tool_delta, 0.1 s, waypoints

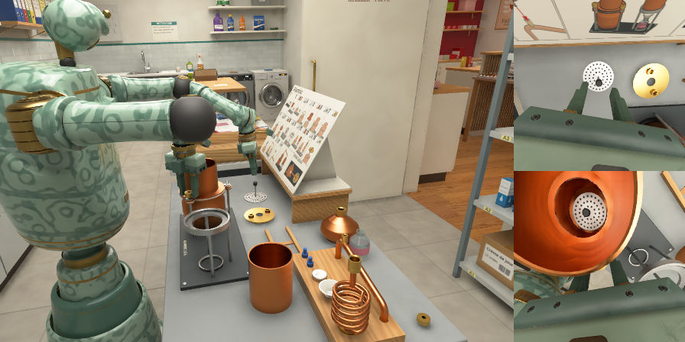R -214 411 893, 0 100 0, 92 1 -40, 33. L -23 462 1195, 15 99 -1, -5 0 -100, 40. Base. Camera 582, -1 36 93, 100 3 0

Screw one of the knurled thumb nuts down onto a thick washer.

R501500501500500414500 L500501500 B500501500
